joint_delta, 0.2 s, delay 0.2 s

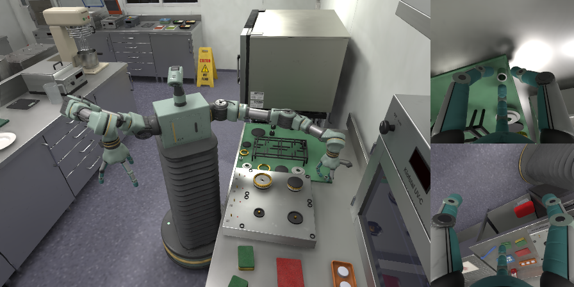R joints -22 134 38 96 -86 113 83, 417 -345 353, 0 0 -100, 0 100 0, 142, tips 0 -82 147, 71 41 147, -71 41 147. L joints 80 62 -81 43 -127 105 -73, 494 644 35, 0 0 -100, 94 -35 0, 35, tips 0 26 147, 22 -13 147, -22 -13 146. Torso joints 393. Base. Camera 1297 -248 1080, -76 26 -60, 35 93 -5

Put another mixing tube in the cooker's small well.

L491496503491505491499501t500500499i500500500m500500500 B500500500
